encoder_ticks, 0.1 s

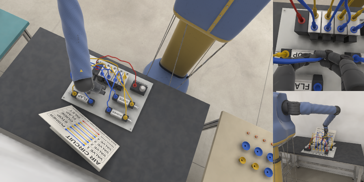R joints 89 37 -128 86 -67 14 40, 691 -361 72, -33 -5 -94, -14 99 -1, 0, tips 0 -11 157, 15 -1 156, -15 15 161. Torso joints 924. Base. Camera 977 -18 1251, -33 -9 -94, -53 84 10
3061,2466,592,3024,1288,2209,2503,0,0,-11,157,15,-1,156,-15,15,161,924,0,0,2048

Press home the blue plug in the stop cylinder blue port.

3046,2468,606,3015,1279,2202,2496,0,0,4,147,15,-6,152,-15,-2,152,924,0,0,2048
